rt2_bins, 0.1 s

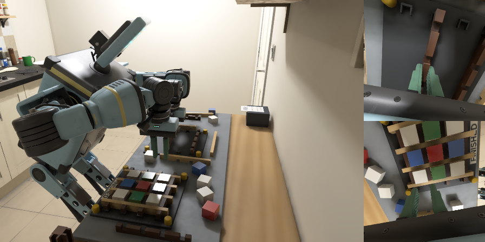R 474 -302 993, 1 -1 -100, -100 -1 -1, 24. L 433 2 913, 0 3 -100, 100 0 0, 11. Base. Camera 691 -970 1406, -20 90 -39, 98 22 0

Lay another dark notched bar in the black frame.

0 128 128 128 128 128 128 199 128 128 128 126 128 128 255 128 128 128
